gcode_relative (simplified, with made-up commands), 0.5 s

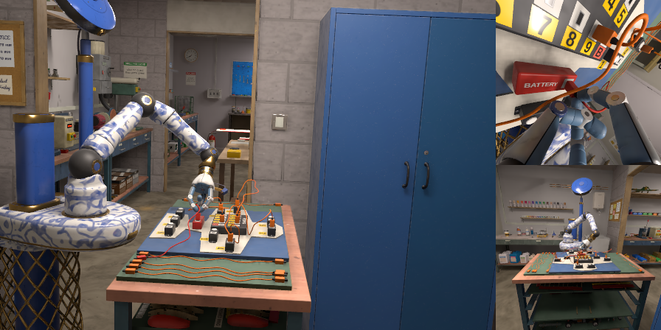R 376 245 101, 16 -65 -74, 19 -72 67, 13, tips 0 27 99, 8 2 141, -7 2 141. Base. Camera 1150 -1338 555, -34 93 -15, 93 35 4

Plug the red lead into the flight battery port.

G91 G1 X0.0 Y-1.4 Z-8.2 A0.0 B0.0 C0.0 S0.0
M100 (thumb) 0.0 -0.1 -0.9
